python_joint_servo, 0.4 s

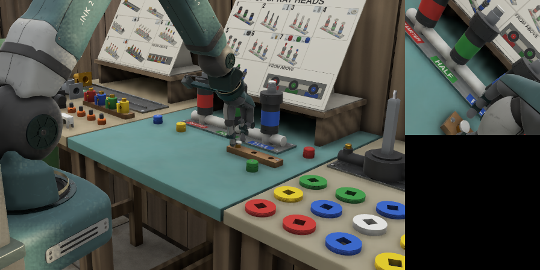R joints 4 29 111 3 0, 628 -26 37, 0 0 -100, 100 -7 0, 15, tips 15 26 125, 16 68 126, 6 44 74. Torso joints 526. Base. Camera -337 -580 413, 78 53 -32, 57 -82 1
arm.servo_j([0.073, 0.500, 1.933, 0.060, -0.003])
arm.gripper.move(0.015)
arm.move_thumb(0.015, 0.026, 0.125)
arm.move_index(0.016, 0.068, 0.126)
arm.move_middle(0.006, 0.044, 0.074)
torso.move(0.526)
base.move(0.000, 0.000, 0.000)

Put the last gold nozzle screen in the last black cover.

arm.servo_j([0.073, 0.506, 1.936, 0.050, -0.003])
arm.gripper.move(0.005)
arm.move_thumb(0.016, 0.032, 0.124)
arm.move_index(0.016, 0.059, 0.126)
arm.move_middle(0.006, 0.044, 0.075)
